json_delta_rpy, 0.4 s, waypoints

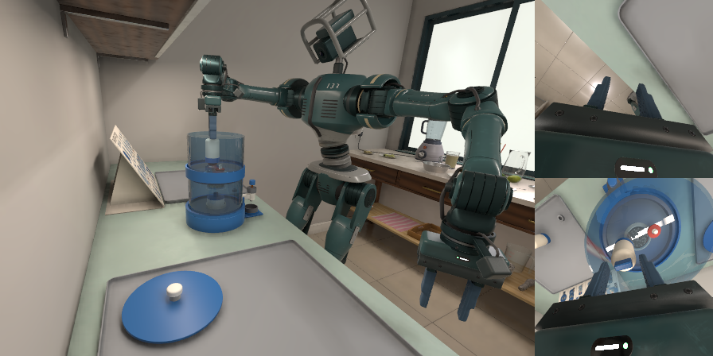R 533 -77 294, 0 -1 -100, 39 92 -1, 52. L 429 617 84, 1 -1 -100, 42 -91 1, 46. Base. Camera 913 715 407, -59 -75 -28, -80 60 6

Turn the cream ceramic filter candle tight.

{"right": {"position": {"x": 0.0, "y": 0.1, "z": -0.1}, "rotation": {"roll": 0.0, "pitch": 0.1, "yaw": 2.2}, "grip": 0.11}, "left": {"position": {"x": 0.0, "y": -0.1, "z": 0.1}}}
